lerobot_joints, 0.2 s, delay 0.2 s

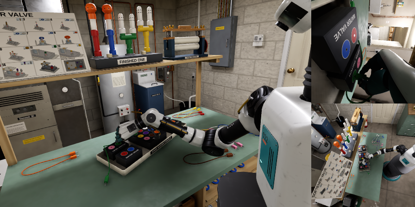R joints 25 33 95 54 -56 -80, 627 -381 77, 72 -28 -63, 42 91 8, 0, tips 12 38 123, 16 61 126, 7 45 63, -11 43 56, -22 41 51. Torso joints 326. Base. Camera 229 357 547, 24 -92 -32, -97 -23 -6
{"j1.pos": 24.9, "j2.pos": 33.5, "j3.pos": 95.5, "j4.pos": 53.8, "j5.pos": -56.4, "j6.pos": -79.6, "grip.pos": 0, "thumb_x.pos": 12.4, "thumb_y.pos": 38.5, "thumb_z.pos": 122.9, "index_x.pos": 16.0, "index_y.pos": 60.8, "index_z.pos": 125.8, "middle_x.pos": 6.5, "middle_y.pos": 45.2, "middle_z.pos": 63.1, "ring_x.pos": -10.5, "ring_y.pos": 42.6, "ring_z.pos": 55.9, "little_x.pos": -22.0, "little_y.pos": 41.5, "little_z.pos": 51.3, "t1.pos": 326.3, "forward.pos": 0.0, "left.pos": 0.0, "turn_left.pos": 0.0}

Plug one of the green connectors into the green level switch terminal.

{"j1.pos": 24.9, "j2.pos": 33.5, "j3.pos": 95.3, "j4.pos": 53.8, "j5.pos": -56.3, "j6.pos": -79.8, "grip.pos": 7, "thumb_x.pos": 12.3, "thumb_y.pos": 33.7, "thumb_z.pos": 123.2, "index_x.pos": 15.1, "index_y.pos": 65.4, "index_z.pos": 125.9, "middle_x.pos": 6.5, "middle_y.pos": 45.2, "middle_z.pos": 63.1, "ring_x.pos": -9.9, "ring_y.pos": 42.6, "ring_z.pos": 56.0, "little_x.pos": -21.5, "little_y.pos": 41.4, "little_z.pos": 51.6, "t1.pos": 326.4, "forward.pos": 0.0, "left.pos": 0.1, "turn_left.pos": 0.0}
